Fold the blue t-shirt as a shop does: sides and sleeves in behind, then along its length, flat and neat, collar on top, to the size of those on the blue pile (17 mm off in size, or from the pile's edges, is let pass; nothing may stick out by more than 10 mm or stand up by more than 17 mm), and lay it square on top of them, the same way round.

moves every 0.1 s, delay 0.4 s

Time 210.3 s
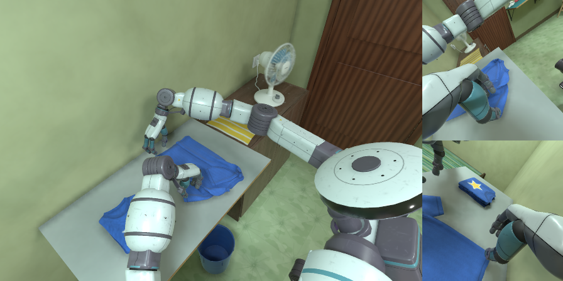C543 R435719469500600500437500422042t521526653i530589654m506589655e555677470 L476716405500600500437500422043t522474653i530411655m506411654e458697282

R500507504500501500500t500501500 L498505509500509500500t500497499i500500501
R500507504t501510498i500494499m500496499 L498506509500509500500t501489498i500506499m500504499
R500508503500501500500t500499500i500500501m500499500 L497508509500510500500t500500501i500499500m500501501
R499509503t500503500i500498500m500498500 L497509509500511500500i500498500m500500501e500500517
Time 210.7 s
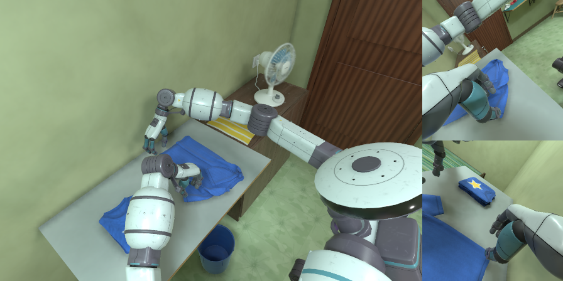C543 R435720470500600500437500422039t521529653i529588654m506588654e555678470 L476717407500600500432500426039t522472653i530414654m506411654e458698285

R499510503500501500500t499495502i500502501m500501501 L498510508499511500500
R500511503500502500500t500498501 L498510507499511500500
R500512503i500501500 L498512506500512500500
R500512502t500499500 L498512506500512500500
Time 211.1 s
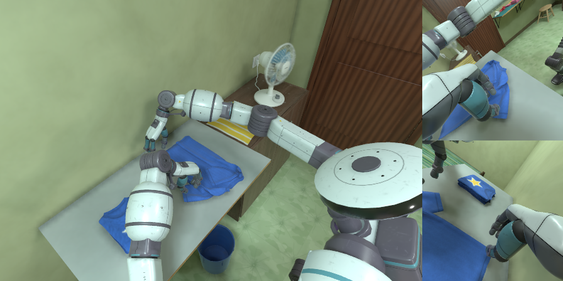C543 R435723471500600500436500423029t522535652i530584654m506585654e556679470 L475720411500600500423500436028t522464652i530417654m506415654e458700292

R500511501501501500500 L498512506500511501500
R500512502 L499513505500511501500
R500512502500501501500 L500513503500510500500
R500512501 L499514502499510500500
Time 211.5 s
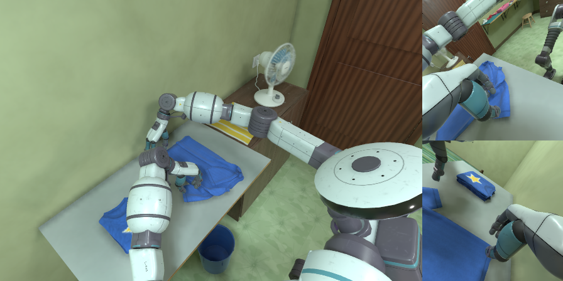C543 R435728473501600500434500424034t521531653i530585655m506586655e556681471 L474725414501600500413500451036t522470654i530414655m506414655e458701299

R500511501500501500500 L499513502499509500500
R500510500500502500500 L500512502500508500500
R500509500 L500511501500507500500
R500508500 L500509500500506501500
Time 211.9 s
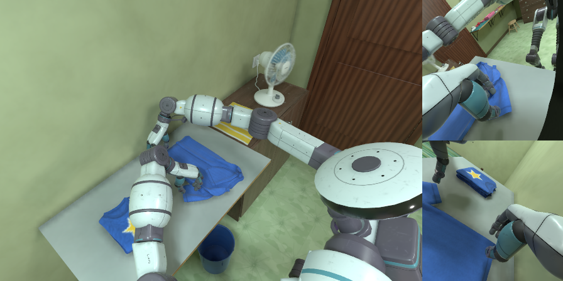C543 R435733473500600500434500425035t521530653i530586655m506586655e557684471 L474730416500600501406501466036t522470654i530414655m506414655e459703305

R500505500 L500505500
L500501500500501500500e499496500
R500500500
hold
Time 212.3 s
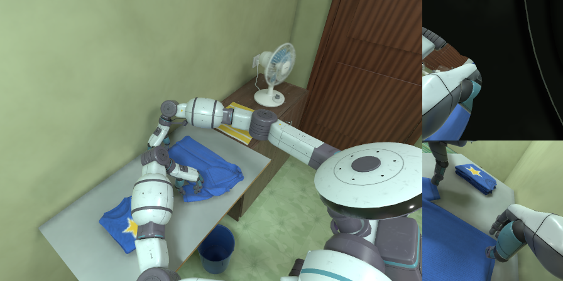C543 R435738473500600500432500427035t521530653i530586655m506586655e558686472 L473735417501600500403501477036t522470654i530414655m506413655e460706309

hold
L500501500
R500502500 L500502500
R500503500 L500503500
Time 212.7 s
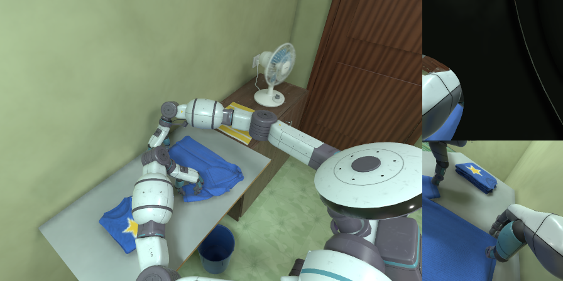C543 R435739473500600500432500427035t521530653i530586655m506586655e558687472 L473736417500600500402500480036t522470654i530414655m506413655e460705309

R500504500 L500504500
R500504500 L500504500
R500504500 L500504500
R500505500 L500504500
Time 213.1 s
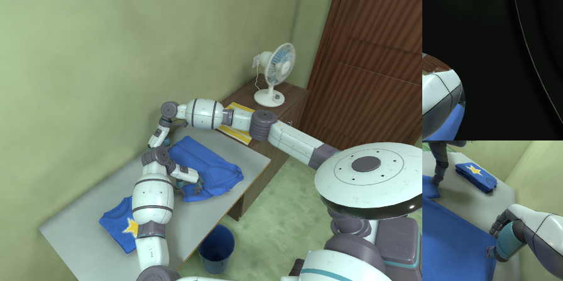C543 R435739473500600500432500427035t521530653i530586655m506586655e558687472 L473737417500600500402500480036t522470654i530414655m506413655e460705309

Lt500501499
L499504500m500499500
hold
L499504500i500499500
